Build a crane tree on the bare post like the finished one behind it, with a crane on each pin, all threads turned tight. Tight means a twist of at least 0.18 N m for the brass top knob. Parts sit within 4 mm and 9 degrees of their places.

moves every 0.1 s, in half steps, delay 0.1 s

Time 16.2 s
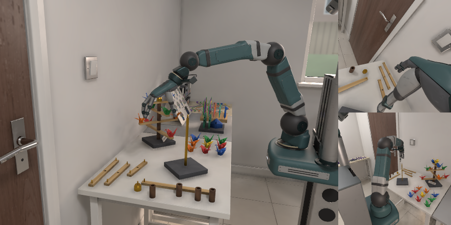C513 R490563494500600500403500477096t515488623i521606624m504606625e603502524

hold
Rm500498500
Ri498500500m500481499
Ri496500500m500456485
Ri495500500m501445462
Rm502460457
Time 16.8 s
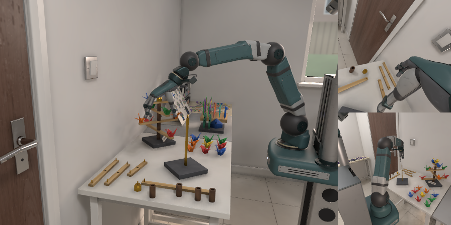C513 R490563494500600500403500477086t515488623i518605624m504572617e603502524

Ri498500500m502483469
Rm501496487
Rm500499493
Rt500501500i500499500
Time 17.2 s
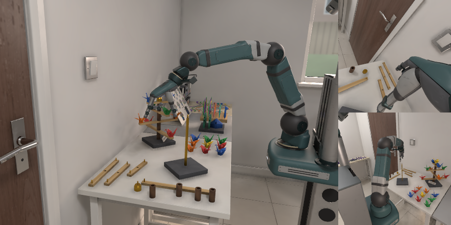C513 R490563494500600500403500477072t515488623i516605624m506544578e603502524

R502500498t500512501i500489501m500500497
R503498497498502502500t500514501i500488501
R510508490491508502500t500514501i500485501
R519526482485514503500t500513500i500486500
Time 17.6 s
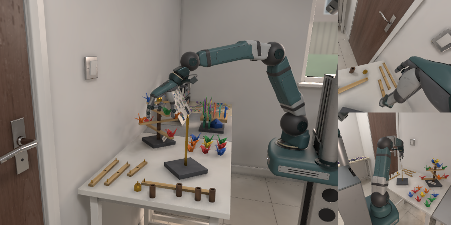C513 R490563493499600499402499479054t515500624i516594625m506544575e603502524

R527548471479520501500t500513500i500487500
R533564464473524502500t500513500i500488500
R535574463470524504500t500511500i500488500
R538574461470524504500t500509500i500495500
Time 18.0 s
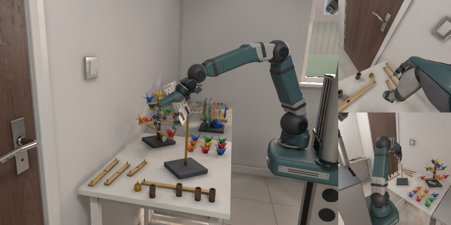C513 R496574487496598483400495494030t515515625i516577625m506544574e608500524

R538576461469524501500t500503500i500495500
R536576461469522501500t501507498i501489498m500500499
R538578461469522501500t500502500i499498500m500499500
R538580459467520501500t501514497i501488497m500500498
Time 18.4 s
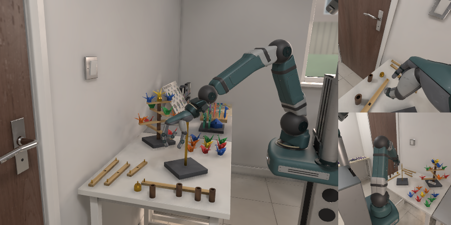C513 R502588479491593465401494510020t515522624i516569625m506544574e609500522

R534580459469518499500t499498501i499503501m500500501
R527576461474514498500t499497501i499504501m500500501
R518564467480510498500m500500501
R508548473488504499500
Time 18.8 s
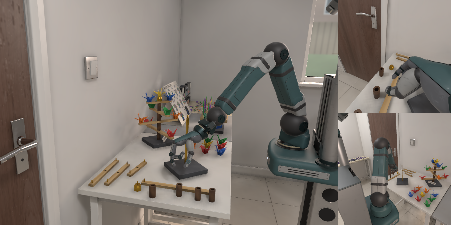C513 R509606469485583446403499525017t515524624i515568625m506543574e605502518

R504530482
R502514492i500501500
hold
hold
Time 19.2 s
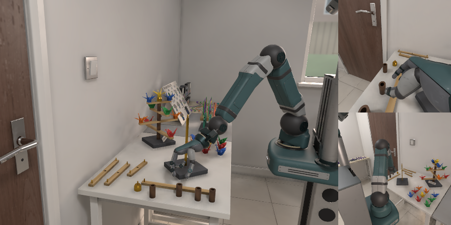C513 R510611466485581443403500525019t515523625i515570626m506543574e600505515

hold
R497506495
R496516489500498500500
R496524483
R496528481500496500500
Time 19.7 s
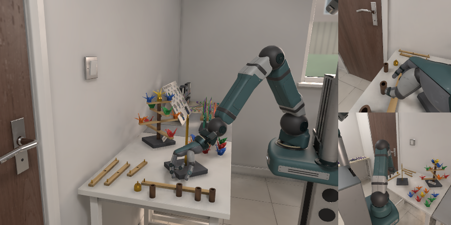C513 R510613465486581443403500524019t515523625i515570626m506543574e599506514

R496528481
R496526481500496500500
R496524483
R497520485500498500500
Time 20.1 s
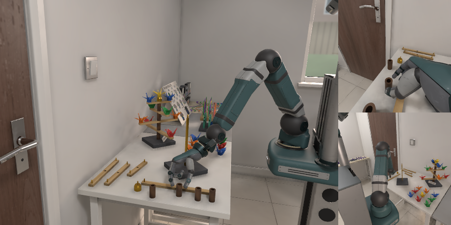C513 R509619460487581443402500522019t515523625i515570626m506543574e595510511

R498512491
hold
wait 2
Rt500506500i500495500
hold
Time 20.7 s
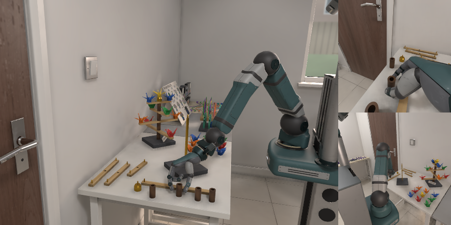C513 R508621459487581443402500521019t515523625i515570626m506543574e593512509

Rt500506500i500494500
Rt500505500i500494500
Rt500505500i500494500
Rt500501499i500498499
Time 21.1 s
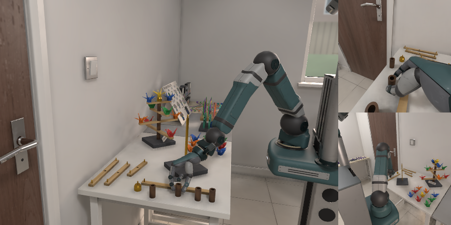C513 R508621459487581443402500521010t515529625i515564626m506543574e593512509

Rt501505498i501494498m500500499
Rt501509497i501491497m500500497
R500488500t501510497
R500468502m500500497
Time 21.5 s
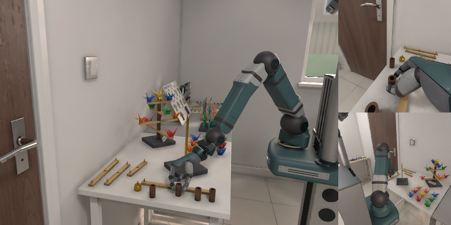C513 R508621459487581443402500521008t515530624i515563625m506543573e593512509

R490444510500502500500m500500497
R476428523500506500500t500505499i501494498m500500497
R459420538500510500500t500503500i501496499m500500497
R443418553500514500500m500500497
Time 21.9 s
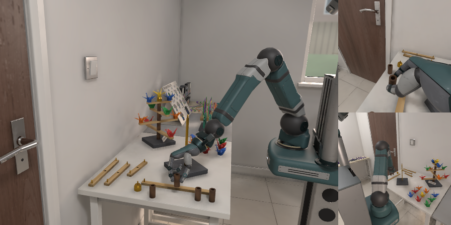C513 R506611461486581443403500523007t515531624i515562625m506544569e598507513

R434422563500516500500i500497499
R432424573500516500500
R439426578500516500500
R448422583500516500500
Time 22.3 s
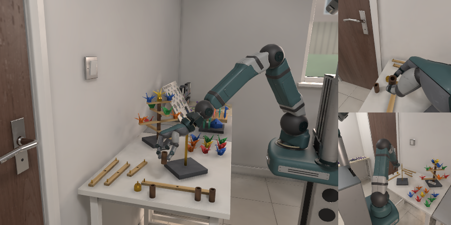C513 R493595473481581444406500533008t515530625i515563625m506544567e600504519

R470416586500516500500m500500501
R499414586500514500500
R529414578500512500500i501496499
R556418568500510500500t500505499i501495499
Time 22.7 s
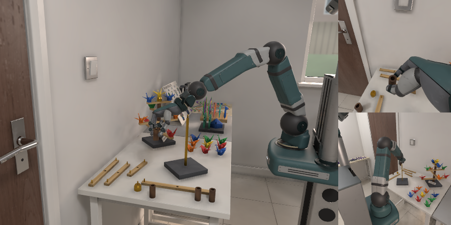C513 R487578490475581447410501544008t515530625i515563625m506544567e606501525

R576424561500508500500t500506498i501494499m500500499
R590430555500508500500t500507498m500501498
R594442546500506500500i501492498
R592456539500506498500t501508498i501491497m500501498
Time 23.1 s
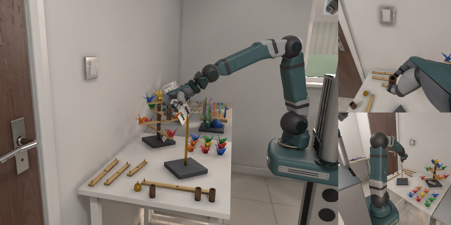C513 R501561503470580449413500550007t515531624i516563625m507544566e626494530

R573474531m500500498
R547496519502502498500m500500498
R523510509i501492498
R508508502t501506499i501495499
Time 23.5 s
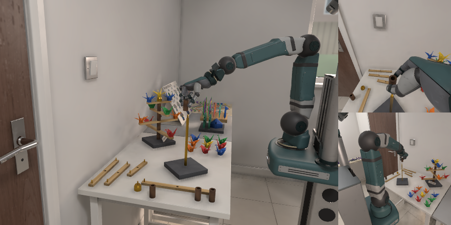C513 R516555510469581450415500553007t515531624i515562625m507545564e644493533

Rt500503499i500497499m500500501
Rm500500502
R500500500m500499503
R502504498
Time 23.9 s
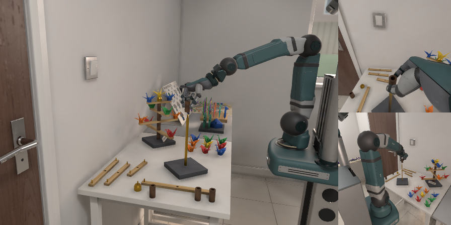C513 R517556510469581450415500553008t515530624i515563625m507545564e644493533

R503510497
R503514497500498502500
R501518496
R500520498
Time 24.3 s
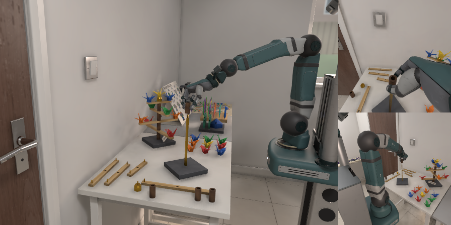C513 R518558510469581450415500552008t515530624i515563625m507544566e644493533

R500520500m500500502
R500522500
R500522500
R500524500
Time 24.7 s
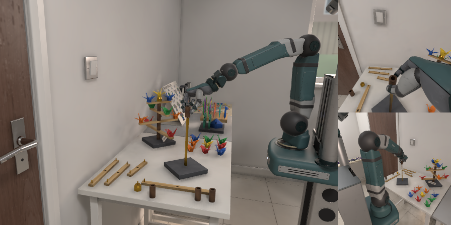C513 R518562509469581450415500552008t515530624i515563625m507543568e643493533

R500528502
R500538502
R500552500
R500566500
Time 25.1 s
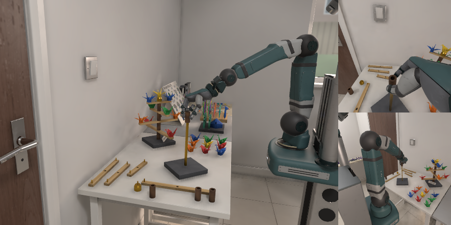C513 R518568509469581450415499552008t515530624i515563625m507543568e640493532

R500578500
R500584502
R500584502
R500584502
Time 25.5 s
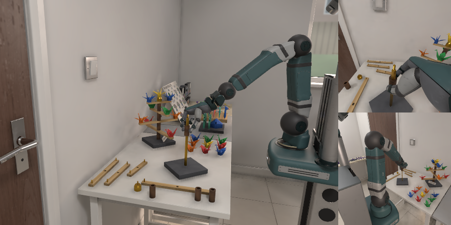C513 R518584509469581450415500552008t515530624i515563625m507543568e632493531

R502584500
R502582500
R500578502
R500570502
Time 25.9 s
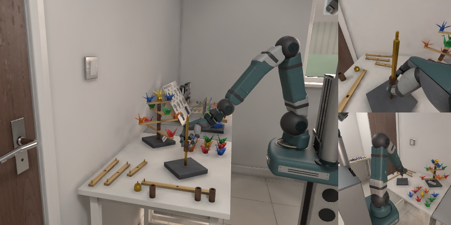C513 R518601509469581450415500552008t515530624i515562625m507543568e619496530

R500558502
R500542500
R500530500
R500516500
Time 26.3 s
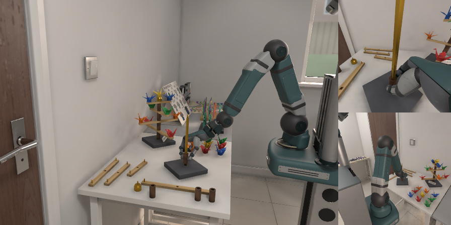C513 R518614509469581450415500552008t515530624i515562625m507543568e608500529

R502508502
hold
hold
R500500500
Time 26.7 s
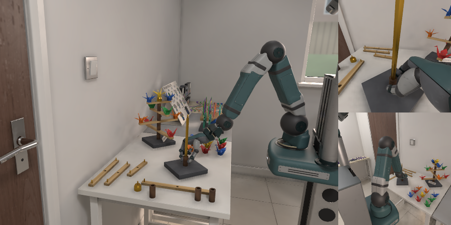C513 R518616510469581450415499552008t515530624i515562625m507543568e605501528

Rt500502500i500498500
R500498500t499500500i500499500
Rt500498500i500502500
Rt500496500i500504500
hold
Rm500500502
